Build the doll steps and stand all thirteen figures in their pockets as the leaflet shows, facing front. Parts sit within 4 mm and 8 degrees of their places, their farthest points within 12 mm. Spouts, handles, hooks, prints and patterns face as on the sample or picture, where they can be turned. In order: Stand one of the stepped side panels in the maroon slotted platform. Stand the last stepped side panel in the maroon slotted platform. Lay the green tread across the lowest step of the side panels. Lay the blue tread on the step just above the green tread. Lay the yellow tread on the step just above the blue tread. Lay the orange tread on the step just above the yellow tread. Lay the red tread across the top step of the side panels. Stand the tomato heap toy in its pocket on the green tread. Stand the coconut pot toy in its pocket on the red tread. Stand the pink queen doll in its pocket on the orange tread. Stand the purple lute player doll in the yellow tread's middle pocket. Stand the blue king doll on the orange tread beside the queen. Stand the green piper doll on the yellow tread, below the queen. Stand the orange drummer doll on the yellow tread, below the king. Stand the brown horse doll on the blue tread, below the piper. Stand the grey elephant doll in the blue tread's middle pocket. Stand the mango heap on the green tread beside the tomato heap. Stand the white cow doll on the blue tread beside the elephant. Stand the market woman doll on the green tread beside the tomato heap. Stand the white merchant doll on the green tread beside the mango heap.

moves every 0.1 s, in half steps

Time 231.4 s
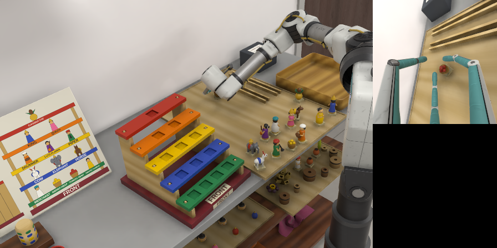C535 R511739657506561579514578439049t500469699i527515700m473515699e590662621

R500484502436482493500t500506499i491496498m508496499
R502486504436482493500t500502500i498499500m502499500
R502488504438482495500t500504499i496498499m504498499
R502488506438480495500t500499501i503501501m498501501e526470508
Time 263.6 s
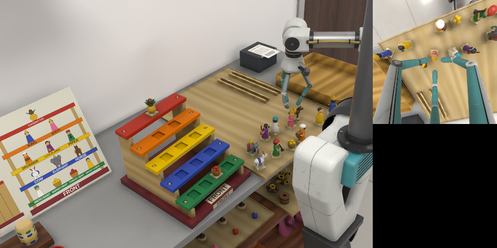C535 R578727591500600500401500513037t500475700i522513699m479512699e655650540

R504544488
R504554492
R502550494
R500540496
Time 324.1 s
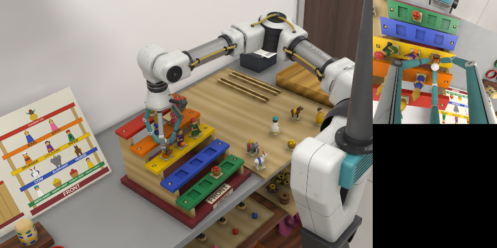C535 R464704513497600502414499449033t500477699i520512699m480511699e552632541

R500466496
R510438504
R528412517
R559414539500504500500t500494501i506503500m495503501e564460523
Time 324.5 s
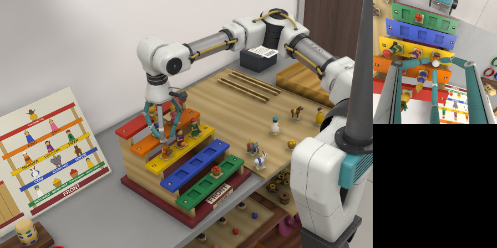C535 R465697514497600502414499449033t500477699i520511700m480511699e554628542

R593438564500510500500t500489501i510506500m490506501e597472540
R620476584500516500500t500490500e623490550
R632508594498522498500
R636528597498526498500
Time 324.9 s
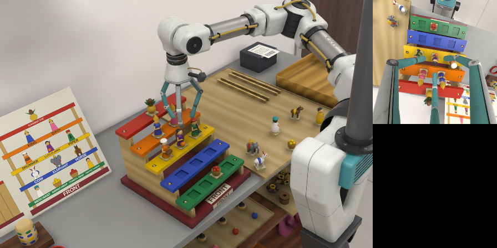C535 R482690526497600502411498455056t500465700i530517700m471517700e572625549

R634538595498530498500
R634544593498532498500e645538531
R632546592500532498500e646538521
R632548592500534498500e644536511
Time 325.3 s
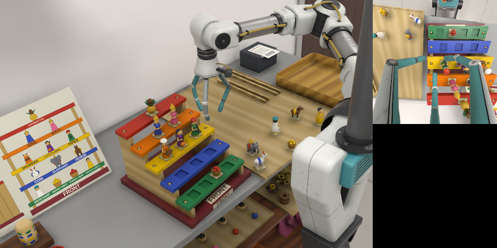C535 R503697542498600501404498471056t500465700i530517700m470517700e596631555

R632548592500534498500e638540503
R632548594500534498500e636542495
R634548595498534498500e630542486
R634548595500534498500e626538478
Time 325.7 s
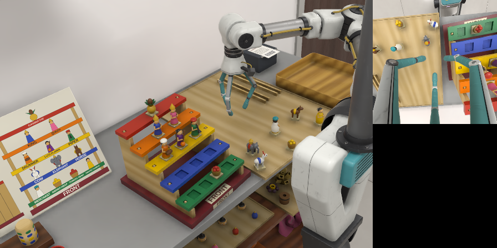C535 R525705558498600501401498490056t500465700i530517700m470517700e618637554

R634548595500534498500e621536472
R634546593500534498500e613536468
R634546593500534498500e601532466
R634548595500532498500
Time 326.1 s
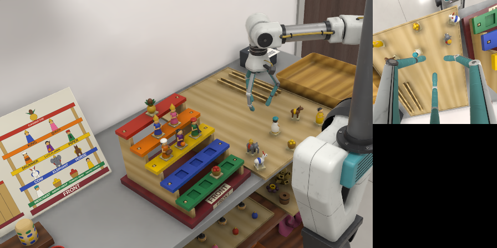C535 R547713574499600500400499509056t500465700i530517700m470517700e636643550

R632548594500530498500
R632550594500526498500
R632552592500524498500
R628558588502520498500
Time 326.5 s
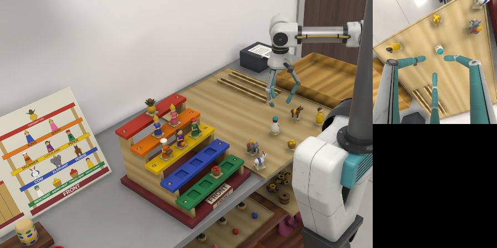C535 R568722590499600499403500525056t500465700i530517700m470517700e649647544

R618562582502514498500
R597562566
R565556545
R536542523502502500500
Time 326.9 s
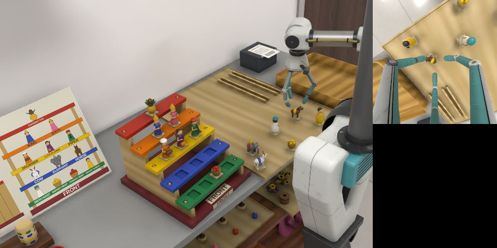C535 R585732602500600499405500531056t500465700i530517700m470517700e654650541

R516524508
R506510502
hold
R500500498
